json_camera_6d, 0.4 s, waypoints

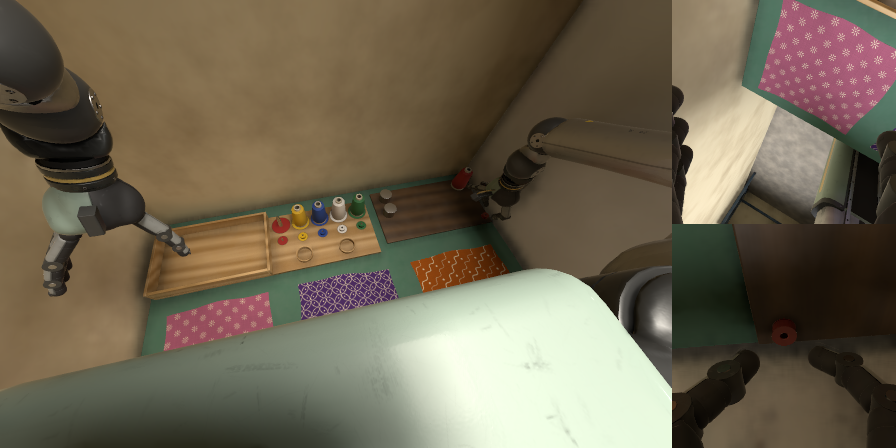R 525 -50 758, 24 44 87, -21 -85 48, 33, tips 0 -26 145, 23 102 129, 0 24 147, -23 99 132. L -336 58 360, -22 77 60, 82 -18 54, 126, tips 0 76 145, 23 -74 147, 0 -74 147, -23 -74 147. Base. Head -12 60. Camera 1489, 0 -50 -87
{"right": {"position": [0.525, -0.050, 0.758], "rotation": [-0.948, 0.298, 0.107, -0.212, -0.849, 0.483], "gripper": 0.033, "thumb": [0.000, -0.026, 0.145], "index": [0.023, 0.102, 0.129], "middle": [0.000, 0.024, 0.147], "ring": [-0.023, 0.099, 0.132]}, "left": {"position": [-0.336, 0.058, 0.360], "rotation": [-0.523, -0.617, 0.589, 0.823, -0.184, 0.538], "gripper": 0.126, "thumb": [0.000, 0.076, 0.145], "index": [0.023, -0.074, 0.147], "middle": [0.000, -0.074, 0.147], "ring": [-0.023, -0.074, 0.147]}, "base": [0.000, 0.000, 0.000], "head": [-0.209, 1.046]}

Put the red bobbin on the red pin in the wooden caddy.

{"right": {"position": [0.529, -0.035, 0.785], "rotation": [-0.951, 0.290, 0.108, -0.212, -0.865, 0.455], "gripper": 0.033, "thumb": [0.000, -0.027, 0.145], "index": [0.023, 0.102, 0.129], "middle": [0.000, 0.024, 0.147], "ring": [-0.023, 0.102, 0.129]}, "left": {"position": [-0.336, 0.058, 0.360], "rotation": [-0.523, -0.617, 0.588, 0.823, -0.185, 0.537], "gripper": 0.126, "thumb": [0.000, 0.076, 0.145], "index": [0.023, -0.074, 0.147], "middle": [0.000, -0.074, 0.147], "ring": [-0.023, -0.074, 0.147]}, "base": [0.000, 0.000, 0.000], "head": [-0.208, 1.045]}
